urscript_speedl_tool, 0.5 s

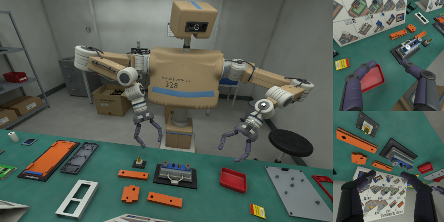R -55 469 515, 32 85 -42, 90 -13 42, 58, tips 0 -37 146, 0 37 147. L 275 469 457, -60 70 -38, -71 -26 66, 58, tips 0 38 146, 0 -37 147. Base. Camera 641, 1 51 86, 100 -3 0

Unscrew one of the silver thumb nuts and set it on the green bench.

speedl(in_tool([-0.044, 0.044, 0.058, 0.27, 0.35, 1.40]), a=5) # right
rq_move(138) # right
set_thumb([0.000, 0.000, 0.000]) # right
set_index([0.000, 0.000, 0.000]) # right
speedl(in_tool([0.000, -0.001, 0.000, 0.00, 0.00, 0.00]), a=5) # left
rq_move(138) # left
set_thumb([0.000, 0.000, 0.000]) # left
set_index([0.000, 0.000, 0.000]) # left
set_base([0.000, 0.000, 0.000])
